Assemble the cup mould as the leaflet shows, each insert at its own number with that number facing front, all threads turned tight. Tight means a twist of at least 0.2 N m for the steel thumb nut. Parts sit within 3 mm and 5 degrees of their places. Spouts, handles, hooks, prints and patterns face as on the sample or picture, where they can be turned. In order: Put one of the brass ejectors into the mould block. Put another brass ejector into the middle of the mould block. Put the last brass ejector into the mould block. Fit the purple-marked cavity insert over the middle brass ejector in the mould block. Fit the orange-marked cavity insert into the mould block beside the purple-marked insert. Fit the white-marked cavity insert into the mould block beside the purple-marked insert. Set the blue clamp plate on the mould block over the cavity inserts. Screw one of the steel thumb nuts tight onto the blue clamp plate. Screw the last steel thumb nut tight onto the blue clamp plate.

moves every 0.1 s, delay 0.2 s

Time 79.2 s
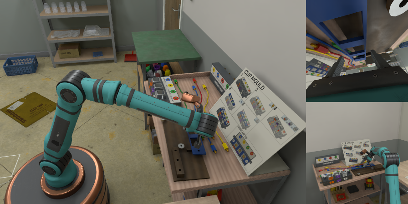C537 R553691448496572569400500494080

hold
R499500500499500500460
R499499500499500500460
R499499500500500500460
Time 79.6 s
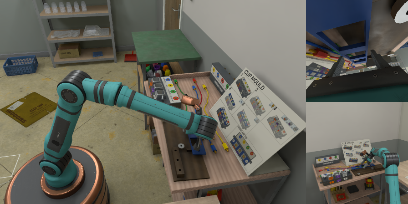C537 R553694448496572569400500494080

R499499500500500500490
R499499500500500500490
R499499500500500500490
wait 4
R499490501
R499480502
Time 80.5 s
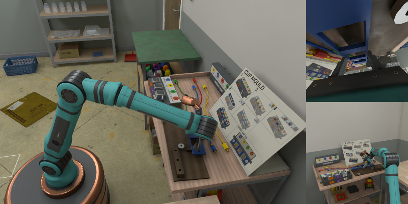C537 R553694448496573569400500494059

R496464507
R492451514
R485445527500499499500
R478447540500498500500
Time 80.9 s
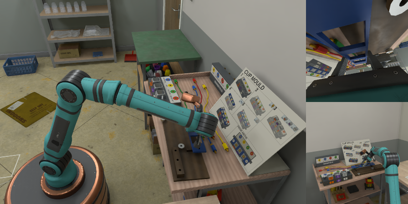C537 R552689448495573569400500494059

R472456553500497500500
R468468561500497500500
R466479566500497500500
R464487568501497500500
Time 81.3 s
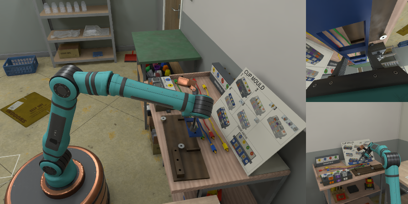C537 R546674460494573568400500492059

R463493569501497500500
R463496569
R463497569500498500500
R463498569500498500500
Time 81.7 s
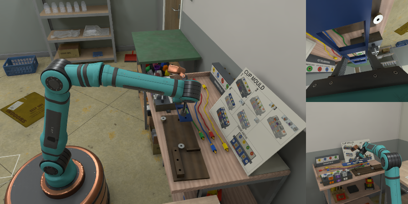C537 R536671480492573568401500489059

R463498569500497500500
R463498569501497500500
R463499569501497500500
R463500569501497500500
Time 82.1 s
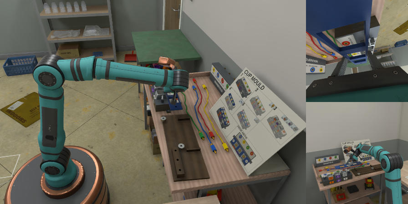C537 R526671501491573568401500487059

R465502566
R467503561501498500500
R474507547501498500500
R482509533
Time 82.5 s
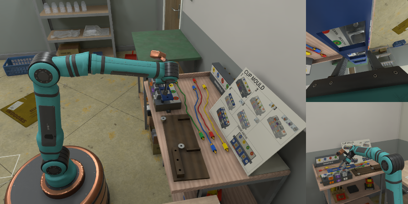C537 R515671521489573568401500484059

R489507518
hold
hold
hold
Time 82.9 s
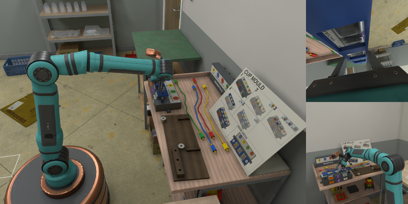C537 R510674532488572568402500483059

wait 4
R499498498
hold
hold
R499499498
R500501498
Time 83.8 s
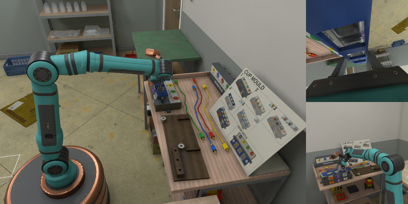C537 R509674532488572568402500483059

R500503498
R500505499
R499506499
R499506499
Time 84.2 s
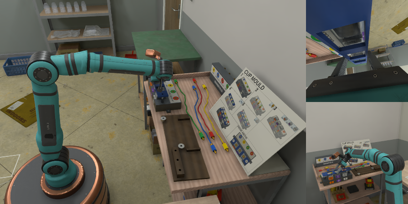C537 R510675532488572568402500483059

R499507499
R499507499
R499507499
R499506499
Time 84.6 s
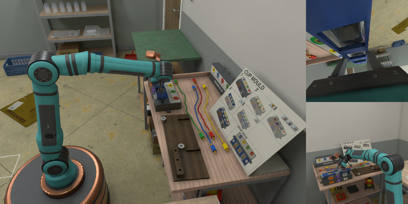C537 R510677532488572568402500483059

R499506499
R499506499
R499505499
hold
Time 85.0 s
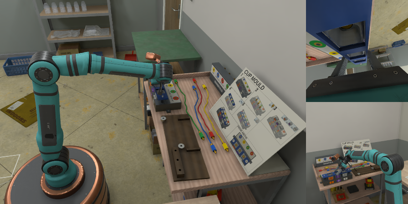C537 R510680532488572568402500483059

R499501499500500500511
hold
hold
hold
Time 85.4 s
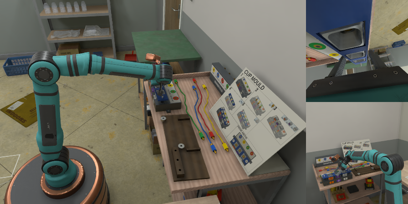C537 R510681532488572568402500483070

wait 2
R499490499
R499482496499501499500
R500476485495505499500
R502476471490510498476
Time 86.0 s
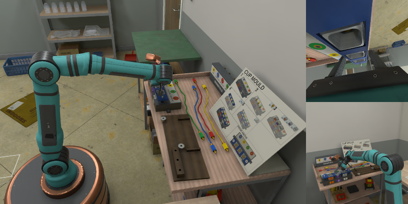C537 R510681532488572568402500483070

R503480458486514498500
R504486449483517499500
R505492444481518499500
R506495442481518500500
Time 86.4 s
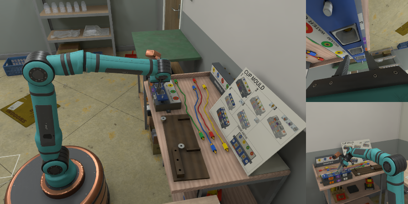C537 R511674524495579562400500492046

R506497441481518501500
R506498441481518502500
R505498440481519503500
R505499440480519503500
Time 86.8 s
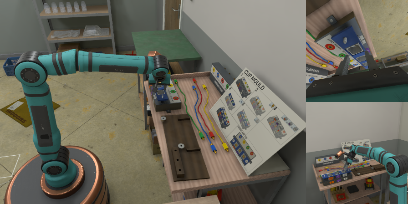C537 R512673507504589546401499510046

R505501440481519504500
R506504441481518505500
R506511442481518507500
R505520446482518507500
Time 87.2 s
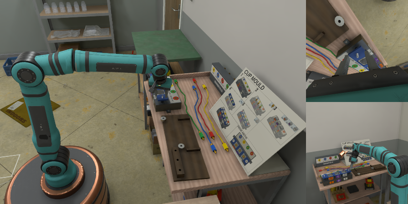C537 R514673490508596527404500529046

R504533453483517508500
R503542462486515507500
R501542474489511505500
R500535485493507503500
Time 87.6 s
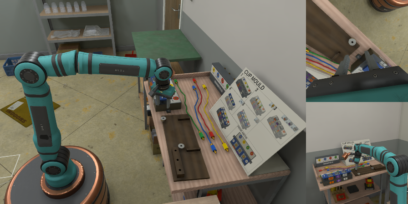C537 R516680474504600508411500546046

R499522493
R499511497
R499504499
hold
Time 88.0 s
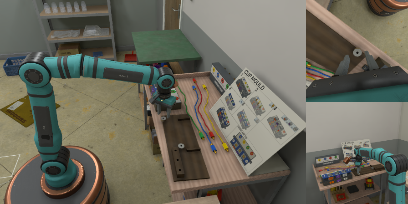C537 R517690469500600500415500553046

hold
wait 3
R499505500
R499512500
R498517501
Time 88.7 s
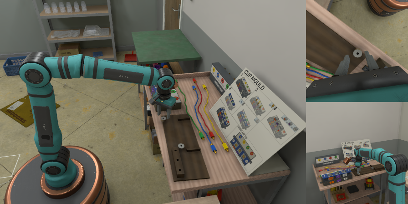C537 R517691469500600500415500553046

R498518501
R498513501500500500500
hold
R499503500
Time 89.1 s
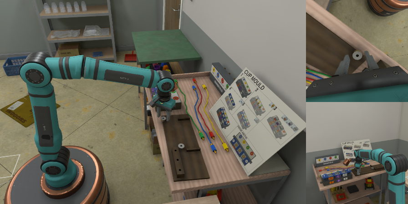C537 R516695469500600500415500553046

R499500499500500500460
R500499499500500500460
R500499499500500500465
hold
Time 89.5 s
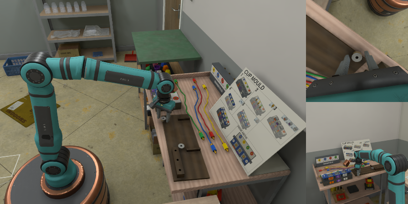C537 R516697470500600500415500553035

R499499500
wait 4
R499500500
hold
hold
R499491500500499500500
R499481500500498500500
R499462500500495500500
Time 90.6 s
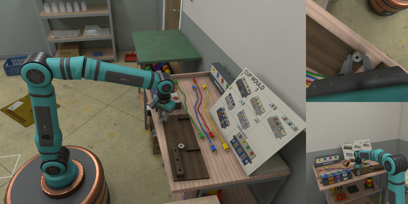C537 R516697469500600500415500553029

R499447500500491500500
R499435503500484500500
R499433507500477500500
R498445514500468500500
